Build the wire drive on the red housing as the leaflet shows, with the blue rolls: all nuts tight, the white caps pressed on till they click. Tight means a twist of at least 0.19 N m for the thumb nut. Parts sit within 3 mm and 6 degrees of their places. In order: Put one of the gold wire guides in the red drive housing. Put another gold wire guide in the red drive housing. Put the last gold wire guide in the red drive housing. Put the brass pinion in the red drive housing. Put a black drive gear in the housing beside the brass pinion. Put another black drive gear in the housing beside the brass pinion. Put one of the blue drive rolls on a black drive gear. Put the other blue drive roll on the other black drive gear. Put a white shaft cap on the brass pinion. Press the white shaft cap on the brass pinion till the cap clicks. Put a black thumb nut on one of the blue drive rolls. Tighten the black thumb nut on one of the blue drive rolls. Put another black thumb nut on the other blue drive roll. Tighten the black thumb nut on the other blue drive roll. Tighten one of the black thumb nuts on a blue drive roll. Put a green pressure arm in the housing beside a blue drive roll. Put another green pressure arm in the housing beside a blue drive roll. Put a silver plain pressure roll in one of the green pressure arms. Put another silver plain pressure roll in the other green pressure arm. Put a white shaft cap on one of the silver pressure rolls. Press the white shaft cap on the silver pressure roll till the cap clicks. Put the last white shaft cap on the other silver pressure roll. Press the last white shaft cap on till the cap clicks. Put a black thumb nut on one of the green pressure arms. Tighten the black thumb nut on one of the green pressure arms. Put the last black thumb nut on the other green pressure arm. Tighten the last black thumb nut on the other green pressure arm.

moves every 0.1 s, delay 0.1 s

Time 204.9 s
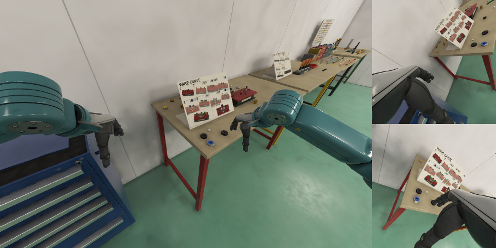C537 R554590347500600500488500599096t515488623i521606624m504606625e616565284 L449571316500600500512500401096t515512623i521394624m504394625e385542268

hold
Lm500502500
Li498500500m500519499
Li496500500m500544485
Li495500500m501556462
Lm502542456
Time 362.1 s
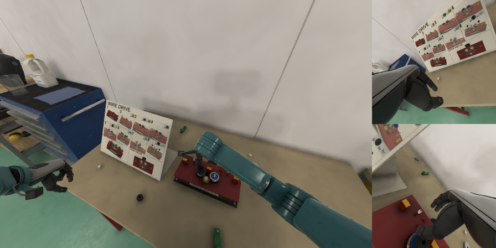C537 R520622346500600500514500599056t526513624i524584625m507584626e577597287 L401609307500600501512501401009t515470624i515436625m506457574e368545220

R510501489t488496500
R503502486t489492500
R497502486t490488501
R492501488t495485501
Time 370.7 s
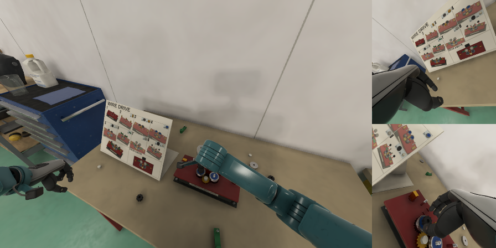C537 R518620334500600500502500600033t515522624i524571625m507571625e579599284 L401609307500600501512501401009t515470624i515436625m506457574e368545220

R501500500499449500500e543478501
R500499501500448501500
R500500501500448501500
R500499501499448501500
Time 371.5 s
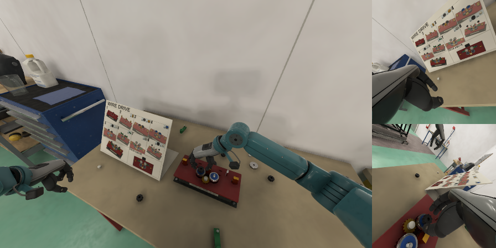C537 R518621334500600500403500524034t515522625i524571625m507572626e599584288 L401609307500600501512501401009t515470624i515436625m506457574e368545220

hold
hold
hold
R500501501t500505500i500495500m500494500
R500502500
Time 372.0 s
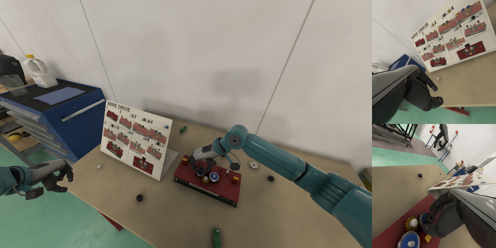C537 R518624334500600500403500522034t515523625i524571625m507571626e598585288 L401609307500600501512501401009t515470624i515436625m506457574e368545220

Rt500505500i500495500m500494500
Rt500505500i500495500m500494500
Rt499500500i500495500m500494500
R499500501500504500500t500499500i500495500m500499500
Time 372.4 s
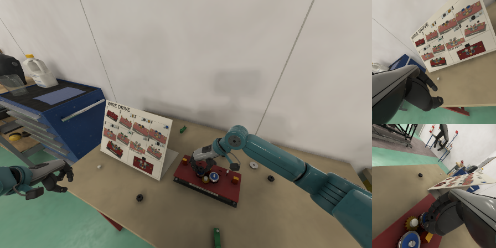C537 R518624334500600500403500522022t515527625i524565626m507564626e598585288 L401609307500600501512501401009t515470624i515436625m506457574e368545220

R500501500500521499500t500507498i500497499m499496498
R501501500500539499500t502523493i499492497m499490495
R501500499500549500500t504535486i497486495m499484493e496520485
R500500500500551500500t505536484i497483494m499482492
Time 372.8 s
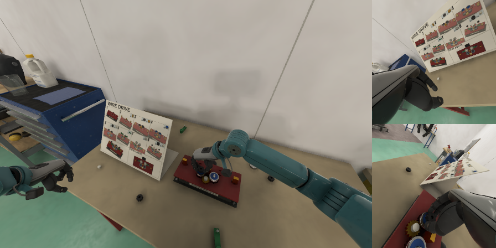C537 R518625334501600499417501556018t515530624i524563625m506563625e599587285 L401609307500600501512501401009t515470624i515436625m506457574e368545220

R499500501501552500500i497482493m499482491
R499499501501549500500
R500499501501532500500t505535484
hold
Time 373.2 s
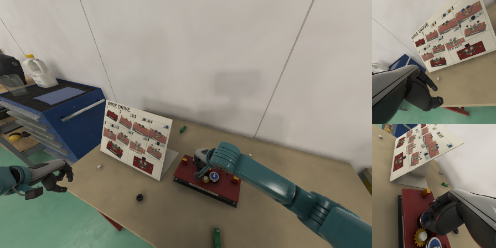C537 R518624333500600500472500596016t514530624i525561625m506562625e590597281 L401609307500600501512501401009t515470624i515436625m506457574e368545220

R500499501500502500500
hold
hold
R499499501500515499500
R499499501500530499500
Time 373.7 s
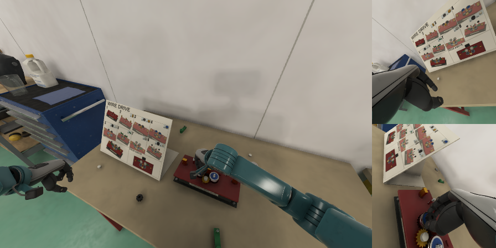C537 R518624333500600500477500597016t514530624i525561625m506562625e588598281 L401609307500600501512501401009t515470624i515436625m506457574e368545220

R499499501500537500500
R500499501500535500500
R500499500500523500500t507536484
hold
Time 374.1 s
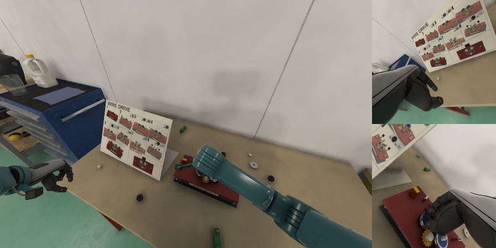C537 R518624334500600500523500597016t514530624i525561625m506562625e575602281 L401609307500600501512501401009t515470624i515436625m506457574e368545220

R500499500500502499500
hold
hold
Rt504519494i498491497m500491496
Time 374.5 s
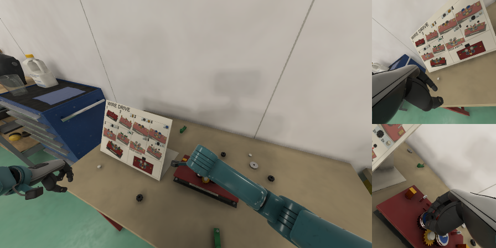C537 R518624333500600500531500595016t514530624i525561625m506562625e572603281 L401609307500600501512501401009t515470624i515436625m506457574e368545220

Rt501500500i500500501m500499500
Rt500499500i500501500m500501500
Rt500499500i500501500m500501500
Rt500499499i500502499m500502499
R500500500500497500500t500498499i500503499m500502499
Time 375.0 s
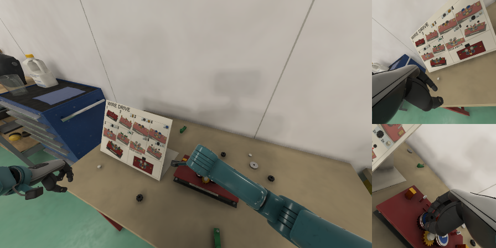C537 R518624333500600500531500595021t514527624i525563626m506564626e572603281 L401609307500600501512501401009t515470624i515436625m506457574e368545220

R500500500500482500500t501493500i499508500m500508500e520495501
R500501500500465500500t501494500m500507500
R501501500500456500500t501496500m500505500
R500500500499454501500t501500500
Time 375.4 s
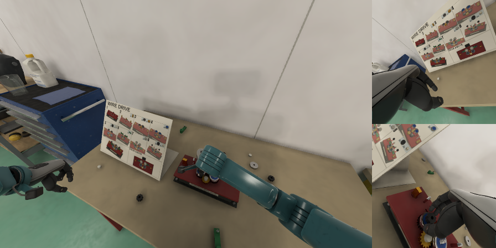C537 R518624334501600500499500600034t515522624i524571625m506571625e580601281 L401609307500600501512501401009t515470624i515436625m506457574e368545220

R500499500499453501500m501500500
R500499500500453501500
R501500500500454501500
R500500500499454501500
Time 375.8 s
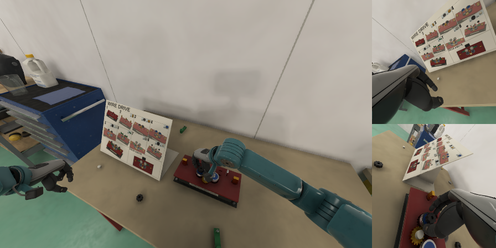C537 R518624333501600500437501578034t515522624i524571625m507572625e595594282 L401609307500600501512501401009t515470624i515436625m506457574e368545220

R500500501499454501500
R500499501500457501500
R500499501500472501500
hold
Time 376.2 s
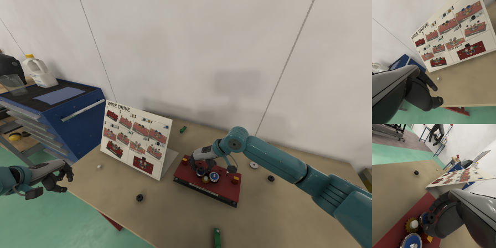C537 R518624334501600501404501527034t515522624i524571625m507572625e599586287 L401609307500600501512501401009t515470624i515436625m506457574e368545220

hold
hold
R500500500500500501500
Rt500502500i500497500m500498500
Rt500504500i500495500m500495500
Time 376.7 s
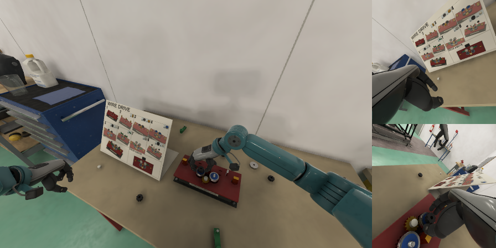C537 R518624334500600500403500523034t515522624i524571625m507572625e598585288 L401609307500600501512501401009t515470624i515436625m506457574e368545220

Ri500495500
Rt500503500i500495500m500495500
Rt500503500i500495500m500495500
Rt500503500i500495500m500495500
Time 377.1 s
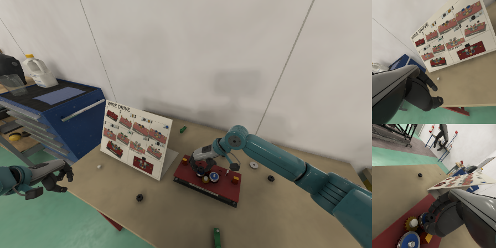C537 R518624334500600500403500523025t515526624i524566625m507567625e598585288 L401609307500600501512501401009t515470624i515436625m506457574e368545220

R500501500500503500500t500499500i500495500m500495500
R500501500499519500500t499500500i499499500m499500500
R500501500499537500500t501514497i498494498m499495498
R501500500500546500500t503528490i498488495m499489494
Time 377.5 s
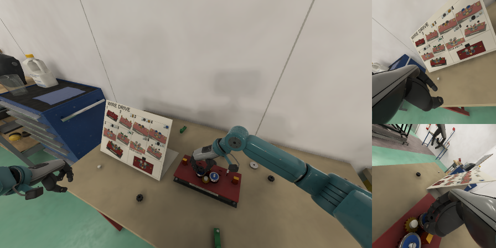C537 R518624334500600499406500533021t515526624i524562626m507563626e599586287 L401609307500600501512501401009t515470624i515436625m506457574e368545220

R500499501501545500500t505536485i497482493m499483492
R500499501501530500500t505533486m499483492
Rt505533486i496481493m499482492
R500499501500503500500
